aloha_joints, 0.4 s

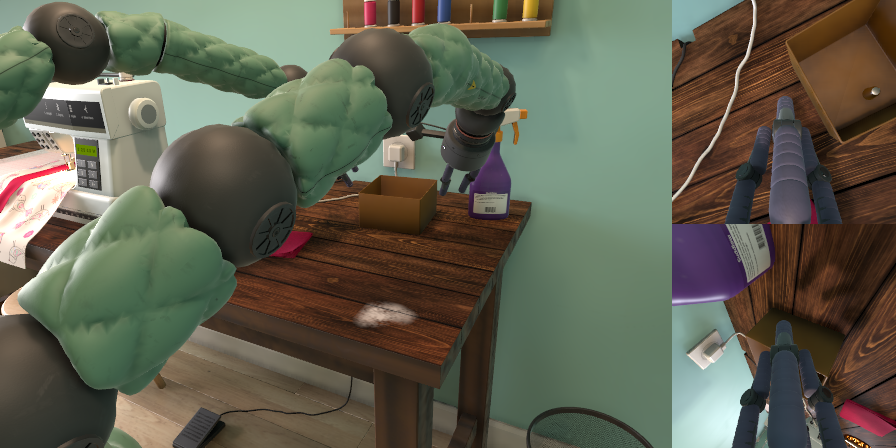R joints 6 55 2 45 8 49 35, 826 -212 98, 49 35 -80, -60 -53 -60, 31. L joints -16 52 8 58 -38 34 38, 803 8 99, 59 -9 -80, 0 -99 11, 31. Torso joints 31. Camera -68 -478 402, 79 47 -38, 49 -87 -5
[-0.277, 0.900, 0.145, 1.019, -0.659, 0.595, 0.660, 0.31, 0.107, 0.960, 0.043, 0.787, 0.142, 0.851, 0.604, 0.31, 0.031]

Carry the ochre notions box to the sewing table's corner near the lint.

[-0.262, 1.005, 0.153, 0.941, -0.685, 0.559, 0.682, 0.31, 0.101, 1.040, 0.061, 0.750, 0.147, 0.790, 0.598, 0.31, 0.031]
